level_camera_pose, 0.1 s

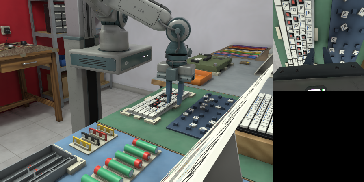R 127 279 706, 1 100 1, 88 0 -48, 24. Base. Camera 324, 0 33 94, 100 -1 0
R532570427501600501588500452024 B500500500

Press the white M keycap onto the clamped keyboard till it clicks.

R538572419501600501592500461024
